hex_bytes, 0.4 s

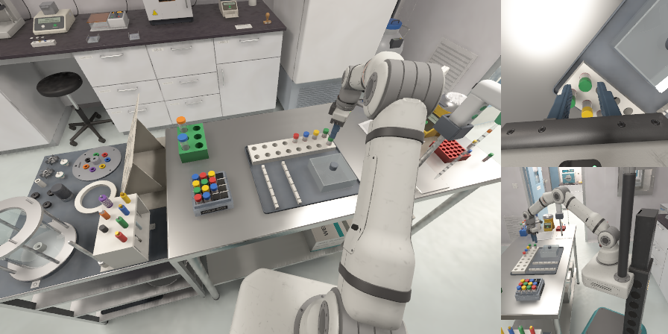R 331 604 666, 0 100 0, -53 0 -85, 37. Base. Head 13 51. Camera 700, 0 78 63, 100 0 0

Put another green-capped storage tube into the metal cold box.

7FE80E87E800800800A94800800800800800
